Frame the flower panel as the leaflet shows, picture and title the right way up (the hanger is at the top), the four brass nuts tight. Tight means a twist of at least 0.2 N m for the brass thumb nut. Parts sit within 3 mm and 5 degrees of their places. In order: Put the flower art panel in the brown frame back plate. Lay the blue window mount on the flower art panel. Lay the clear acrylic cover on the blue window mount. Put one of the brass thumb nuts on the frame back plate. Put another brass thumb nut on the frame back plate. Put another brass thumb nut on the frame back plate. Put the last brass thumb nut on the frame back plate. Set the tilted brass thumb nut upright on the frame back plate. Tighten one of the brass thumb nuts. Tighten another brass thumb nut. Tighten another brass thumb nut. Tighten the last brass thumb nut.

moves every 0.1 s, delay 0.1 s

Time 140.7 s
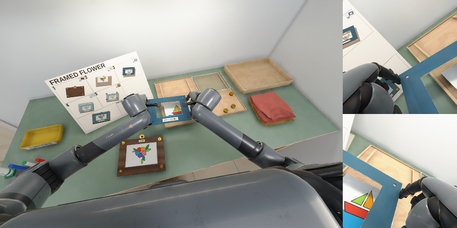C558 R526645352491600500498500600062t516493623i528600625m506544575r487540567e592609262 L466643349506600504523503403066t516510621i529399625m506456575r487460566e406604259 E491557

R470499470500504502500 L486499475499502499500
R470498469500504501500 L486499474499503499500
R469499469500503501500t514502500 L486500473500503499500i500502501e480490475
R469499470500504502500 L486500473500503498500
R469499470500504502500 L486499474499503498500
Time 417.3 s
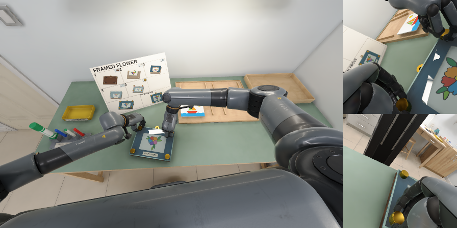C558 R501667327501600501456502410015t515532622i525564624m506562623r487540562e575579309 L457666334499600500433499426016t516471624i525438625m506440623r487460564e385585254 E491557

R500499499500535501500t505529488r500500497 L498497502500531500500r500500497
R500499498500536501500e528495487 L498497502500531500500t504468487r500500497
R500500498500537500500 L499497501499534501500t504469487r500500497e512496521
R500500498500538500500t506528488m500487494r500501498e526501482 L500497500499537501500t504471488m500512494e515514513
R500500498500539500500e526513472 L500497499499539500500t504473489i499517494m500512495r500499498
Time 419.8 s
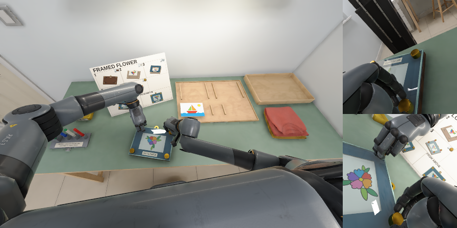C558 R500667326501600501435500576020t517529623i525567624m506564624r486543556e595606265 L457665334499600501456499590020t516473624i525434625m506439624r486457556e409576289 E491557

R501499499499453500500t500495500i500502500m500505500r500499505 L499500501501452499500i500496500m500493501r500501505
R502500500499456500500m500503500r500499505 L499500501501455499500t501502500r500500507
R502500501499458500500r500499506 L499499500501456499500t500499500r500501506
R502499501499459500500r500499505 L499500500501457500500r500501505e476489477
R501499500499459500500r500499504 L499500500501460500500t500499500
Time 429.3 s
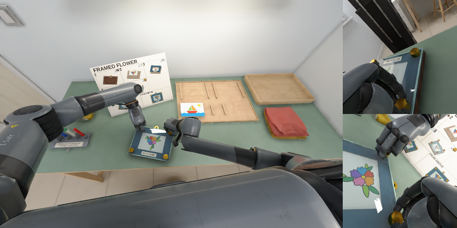C558 R501668325500600499433501574014t516532622i525565624m506561623r486543556e593608262 L456666334500600500455500590015t518469623i525437624m506438623r486457556e413577291 E491557

hold
hold
R500499500501498500500t505524491i499484495m500492497 L501499500500499500500t502476491i499512496m500510495
R500498499501494500500t502510497i499493498m500497498 L501498501500495500500t500489497i500505499m500504498
R500498499501487500500t500499500i500500499m500501500 L500497500500488500500t500501500i500499500m500499500
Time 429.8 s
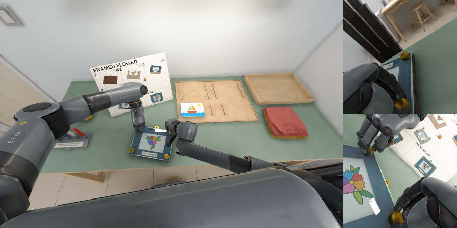C558 R501667326500600500451500587014t516532623i525565624m506561622r486543556e590611258 L456666334500600500476500597015t518469623i525437624m506438623r486457556e415577292 E491557

R500498499500478500500t499499500i500501500 L500497500500479500500i500499500e486497494
R499498499500464500500t499498500i500501500m500501500 L500497500500464500500t501501500i500498500m500499500
R498498499500452500500t500498500i500501500m500502500 L500497500500451501500t501501500i500499500m500499500
R499499499499451500500t500496500i500504500m500504500 L499498500500450500500t500504500i500496500m500496500e462497473
R501500500499455500500t501494500m500506501r500499505 L498499501501453500500t500505500i500495500m500495500r500501505
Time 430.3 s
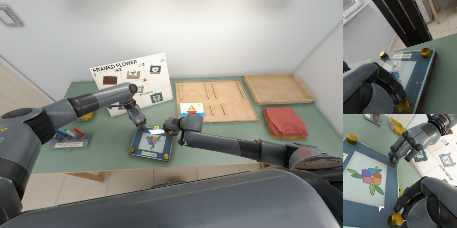C558 R500667326501600501413500550020t516528623i525567624m506564623r486543556e599598275 L456665335499600500430500571020t518472623i525434624m506436624r486457556e404576286 E491557

R502500501499458500500i500501500m500506501r500497506 L499500500500455500500t499504500i500497500
R502499501499459500500t501498500m500503501r500498507 L500500499500457499500m500498501r500501505e473492474
R501499501499460500500i500499500m500501501r500499505e477479532 L499500500501459500500m500499501r500501505
R499499500499461500500t500500501r500500504 L498501500501462500500r500501505
R499498500499461500500 L499501499501465500500r500501504
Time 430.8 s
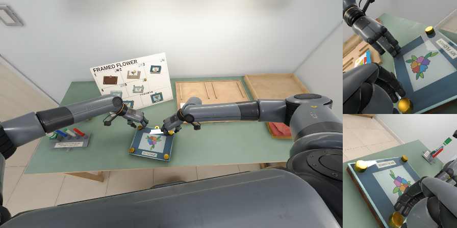C558 R501667327501600501404501474030t517523623i526570624m506570624r487540564e594577300 L456665335498600499400498496029t517476623i526430624m506430624r487459562e389572273 E491557

R499499500499462500500r500500502 L500501498501466500500e488506477
R499499500499462500500 L502500498501467499500e491523467
R499500500499462499500 L502501498501467499500
R499500500500462499500 L500501498501465500500
R499500500500457499500 L501502498501459501500
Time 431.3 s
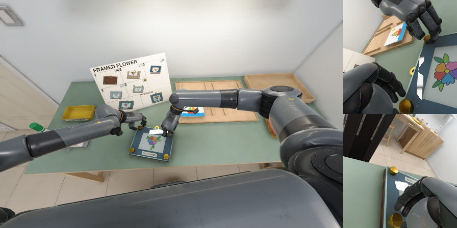C558 R501666327499600501444500417030t517523624i526570625m506570625r487540567e579578309 L456665335500600499423499436029t517476623i526430624m506430625r487460566e383578259 E491557

R499500500500451499500 L500502499501451501500
R498501500500448499500e455497511 L499502500501446502500
R499502500500449499500 L499502500501447502500
R499501500500466499500 L499502500502465502500
R500500500500487499500 L500501499501486501500
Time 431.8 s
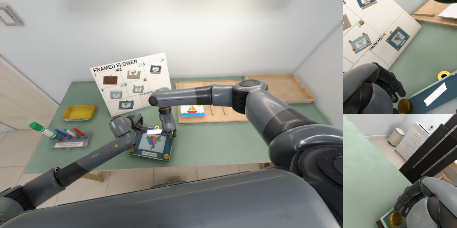C558 R500666327499600500529500404030t517523624i526570625m506570625r487540567e559577314 L456665335501600499502499400029t517476623i526430624m506430625r487460566e397604242 E491557

R500500500
hold
Rt500503500i500498500m500498500 Lt500499500i500501500m500502500
R501501499500502499500t500509500i499493500m500492500 L501501501500503501500t500493500i499506500m500508500
R502502498500506499500t500507500i499494500m500494500 L502502502501506501500t500489500i499510500m500511500e495495504
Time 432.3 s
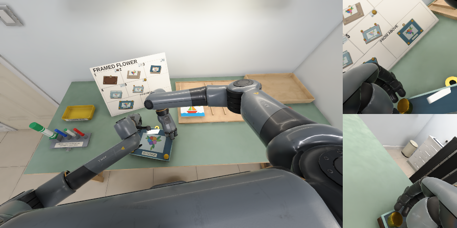C558 R500666327500600500540500408029t517524624i526569625m506570625r487540567e556578314 L456665335500600499514499401029t517476623i526430624m506431625r487460566e401607240 E491557

R501502498501512500500t501509498i500496499m500496499r500500499 L501501501501512500500t500498500i500500501m500501499
R501501499501519500500t502519493i499493497m500494496r500500497 L500500501500519500500t501490497i500501499m500502498r500500499
R501501499500533500500t504531487i499488495m500489494e522502497 L500500500499533500500t502478492i500506497m500506496r500500497
R501501499499545500500t505532487i499486495m500489495r500500497 L501500500499547500500t503469487i499513495m500512494
R501500499500547500500i499484495m500489496r500500497 L500499501500548499500t503472489r500500497
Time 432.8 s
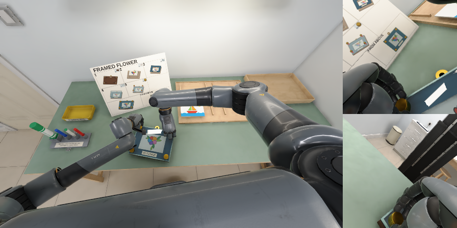C558 R500667327501600501508501400016t515531623i525565624m506562623r487540564e562579313 L457666335499600500481499402017t518470623i525436624m506437623r487460565e393600244 E491557

R501500499500544500500t506529488r500500497e538500489 L500498501500544498500t503472489i499515495m500514494r500500497
R501500499500541501500i499483495r500500497 L500497501500540499500
R500500499500538501500r500500497 L499497501500535499500r500500497
R500500499500536501500 L499497501500531499500
R500500499500535501500r500501498e528496487 L499497501500531500500r500499497
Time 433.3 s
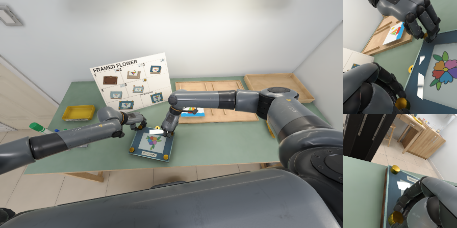C558 R501668326501600500434501425015t515532623i525565624m506561623r487540560e581579307 L457667334499600500416499446015t518469623i525436624m506438623r487460561e384575263 E491557

R500500499501537500500 L499497500500534500500e511495521
R500500499501538500500e527499483 L500497499499536500500e513513512
R500500498500539500500i499482494r500501498e526512473 L501497499499539499500r500499498
R500500499500541501500 L501497499499543499500
R500500499501543501500e519534455 L502497499499546500500
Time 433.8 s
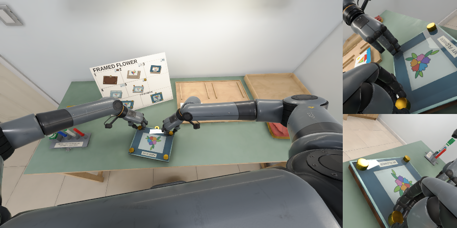C558 R501667326502600500401502485014t516532623i525565625m506561623r487542558e596580297 L456667334499600500400499508015t518468623i525436624m506438623r487458557e391573274 E491557

R500499499501545501500 L502497499499547500500
R500499500502547501500 L501497498499548500500
R500499501502550500500 L501498498499551500500e536500526
R501499501501553500500 L501498499500553500500
R502499502501541500500 L501498500499541500500
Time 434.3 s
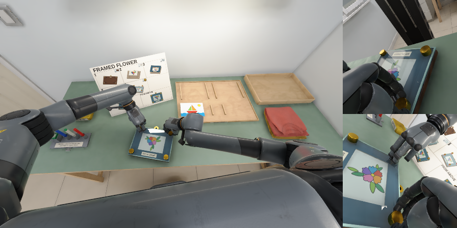C558 R501668326501600499424501565014t516532623i525565625m506560623r487542556e597602270 L455666334499600500443499582015t518468623i525436624m506438623r486458556e407576288 E491557

R502499502502519500500t507528488r500501500 L500498500499519500500
hold
Rt506525490i499483494m500492496 Lt501480493i499511497m500510496r500499500
R501500500500500499500t505528488i498481493m500491496 L500499499t501482494i499510497m500509496
Rt504527489i498482493m500492496 Lt501483494
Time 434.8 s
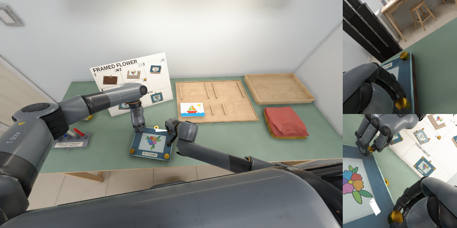C558 R501667326500600501452500588014t518532623i525566625m506560623r486543556e590611258 L456666334500600500477500597015t518468623i525435624m506438624r486458556e414576292 E491557

R500499499500499500500t502513496i499491497m500496498 L500498499500499501500t500491497i500505498m500505498
R500499499500496500500t500499500i500500501m500501500 L501498500500497501500t500499500i500500499m500501500r500501500
R500499499500490500500i500501500 L501498500500491500500t500501500i500499500m500499500
R499499499500483500500t500498500i500501500m500501500 L501497500500483499500t500501500i500499500m500499500e490497496
R498498498500470500500t500498500i500501499m500502500 L501497500500470500500t500501499i500498500m500498499
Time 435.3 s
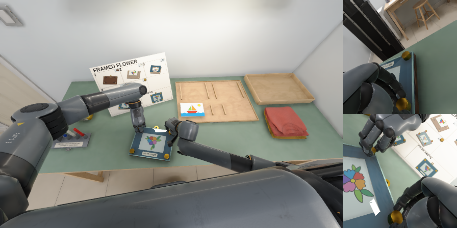C558 R501667326501600500448500585017t518531623i525568625m506561623r486543556e591610260 L456666334499600500473499596018t518470623i525434624m506437624r486457556e413576291 E491557

R498497497499455500500t500497500i500502500m500503500 L501498500500456500500t500502499i500497500m500497499
R499498498499451500500t500494500i500504500m500506500r500498504 L500499500500450499500t500505500i500495500m500495500r500501504e463498474
R500499499499454500500i500502500m500506501r500499505 L499499500501452499500i500497501r500502506
R501500499499456500500t499497501i500500499m500506501r500499505 L499499500501454500500t500503501i500500501m500497501r500501508
R502500500499457500500i500499500m500502501r500499506 L500499500501456500500i500501500
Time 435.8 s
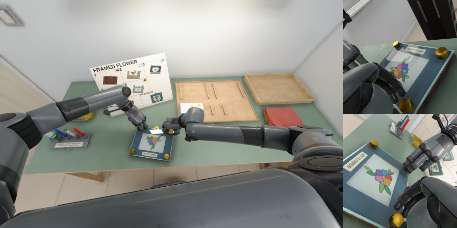C558 R500667325501600501403501525029t518525623i526572625m506568624r487542559e600589285 L456665334499600500413499549028t517475623i526429624m506432624r487459560e398575281 E491557

R502499501499459499500t499500500i500499500e478474537 L500500500501457499500r500500504e475490476
R500498501499459500500r500499504 L499501500501459499500
R499498499498460500500 L499500500501462499500
R499499499498461500500 L501500498501465499500r500500501e487506475
R499499500499461500500 L502501498501467499500
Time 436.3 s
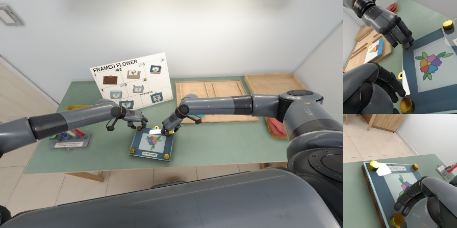C558 R501666326501600501413501450030t517524623i526570625m506570625r487540566e590577303 L456665335498600500404498472030t517476623i526430624m506430624r487460566e386570270 E491557

R499499500499462500500 L502501498501467500500e496532464
R499500500499462499500 L502501498501466500500
R500501500500457499500 L502501498501459500500
R499500500500450499500e456498513 L501501500501450501500
R499500500500447499500 L499502500502445501500
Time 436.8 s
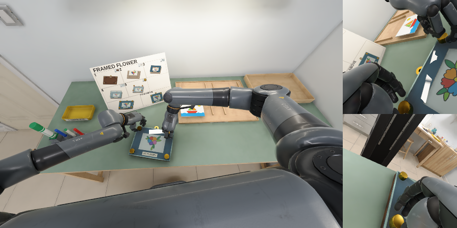C558 R501666327500600501470501405030t517524623i526570625m506570625r487540566e572579311 L457665334500600499443499418030t517476623i526430624m506430624r487460567e385588251 E491557

R499501500500447499500 L499503500502445501500
R500502499500464498500 L499502500501462502500
R500501500500485498500 L500500500501485502500
L501501500501497501500
hold
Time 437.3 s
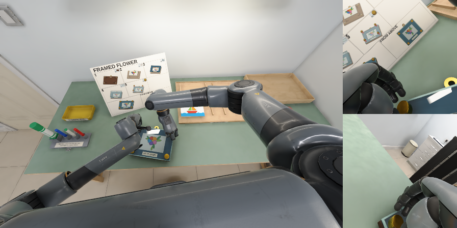C558 R501667327501600500540500408030t517524623i526570625m506570625r487540566e556578314 L456665335500600500514500401030t517476623i526430624m506430624r487460567e401608240 E491557

Ri500498500m500498500 Lt500499500i500501500m500501500
R499500500500503500500t500506500i499493500m500493500 L499500499500502500500t500493500i499506500m500507500
R498501500500506501500t500511500i499489500m500489500 L499500499500506500500t499489500i499511500m500511500
R498501500500511501500t500501500i500499500m500499500e505499500 L499501499500512500500t500498500i500499500m500500499e487489502
R499501500500518500500t501509497i500498498m500498498r500500499 L500500500500518499500t501491497i500500499m500500498r500500498
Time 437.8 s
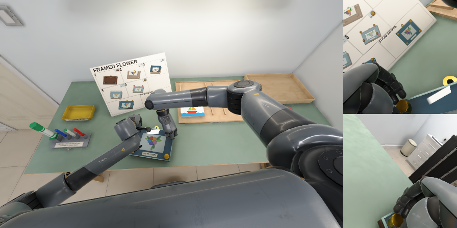C558 R500667327500600500536500407020t517527624i525564625m506564625r487540566e556578314 L456666334499600500511500401020t517473624i525435625m506436625r487460567e400607239 E491557

R500501500500531500500t503521492i499492496m500494495r500500497 L499501501499531499500t502479492i500505497m500505496r500500497
R501501499500545500500t504530488i499486495m500488494 L500500501499546500500t503470488i499513496m500512495r500500497
R501500499500547501500t504527489i499486495r500500497e540501492 L500498502500549500500t502473489r500500497
R501499499500544501500t504527490i499483495m500489496r500500497 L500497502500544499500t502473489i499514496m500514495r500500497e475447540
R501499499500541501500m500488496 L499497502500540498500r500500497
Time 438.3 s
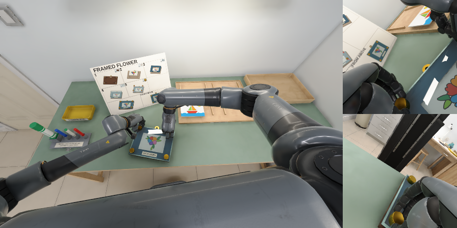C558 R500668327501600501482501402015t516531622i525565624m506562622r487540564e570579311 L456667334499600499456499410016t518468622i525436624m506436623r487460564e387591248 E491557

R500499499499538501500r500500497 L499497502500535498500r500500497
R500499499499535501500t505527489i499483494 L498497502500532500500
R500499499500535500500r500501497 L498497502500531501500r500499497e508476530
R501500499500536500500 L499497502500533500500
R501500499500538500500 L500497501500536500500e514513513
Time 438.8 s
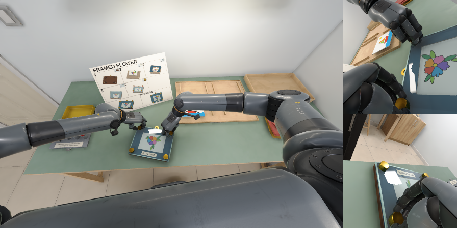C558 R500667327500600500417501444015t516531622i525564624m506561623r487541559e587579304 L456667334499600500406499465015t518468622i525436624m506436624r487459559e385569269 E491557

R501500499500539500500r500501499e525506478 L501497500500539500500i499514495r500499499
R501500499500540500500e524520467 L501498499499542500500
R501500499501541501500 L502498499499544500500
R500499499501543501500 L503497499499545500500
R500499499501546501500 L502498499499547500500
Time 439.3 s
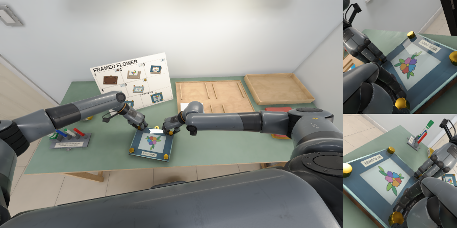C558 R501668326501600500401501515015t516531622i525564625m506561623r487542557e599586289 L456667334500600501407499538015t518468622i525436624m506436624r487458557e396576278 E491557

R500499500501549500500 L502498499499550500500e537501528
R500499501501552500500 L502498498500553500500
R501499502501545500500 L502498499500545500500
R502499502501524499500 L502498499499524501500
R501500501501507499500
